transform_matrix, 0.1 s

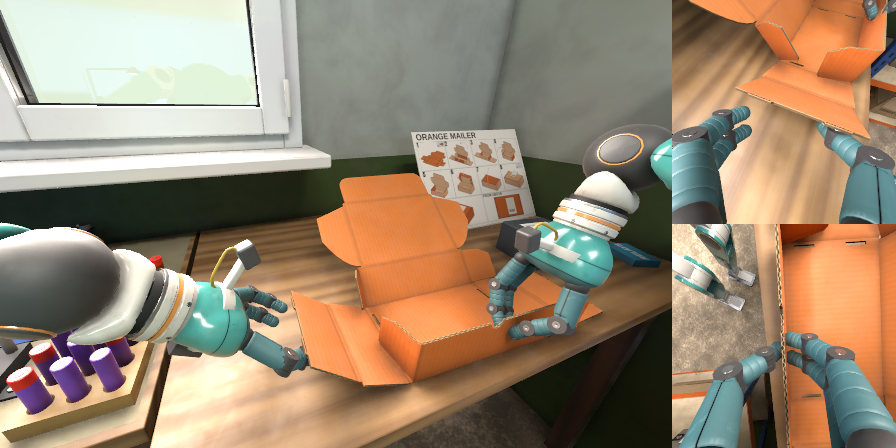R 496 -179 54, -16 32 -93, 89 45 1, 0, tips 0 -6 144, 12 7 145, -12 8 145. L 436 117 53, 54 -49 -68, -67 -74 -1, 73, tips 0 46 146, 12 -45 147, -12 -45 147. Base. Head 9 24. Camera 196 15 320, 90 15 -40, 16 -99 0
right matrix: -0.426 0.891 -0.155 0.496 0.830 0.454 0.324 -0.179 0.360 0.009 -0.933 0.054; gripper: 0.000; thumb: 0.000 -0.006 0.144; index: 0.012 0.007 0.145; middle: -0.012 0.008 0.145
left matrix: 0.501 -0.674 0.543 0.436 -0.462 -0.739 -0.490 0.117 0.732 -0.006 -0.682 0.053; gripper: 0.073; thumb: 0.000 0.046 0.146; index: 0.012 -0.045 0.147; middle: -0.012 -0.045 0.147
base: 0.000 0.000 0.000
head: 0.163 0.413

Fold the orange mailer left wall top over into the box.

right matrix: -0.423 0.891 -0.166 0.495 0.831 0.455 0.321 -0.177 0.361 -0.002 -0.932 0.041; thumb: 0.000 0.015 0.131; index: 0.012 -0.009 0.138; middle: -0.012 -0.007 0.138
left matrix: 0.504 -0.673 0.542 0.437 -0.461 -0.740 -0.490 0.116 0.730 -0.003 -0.683 0.052; gripper: 0.074; thumb: 0.000 0.047 0.146
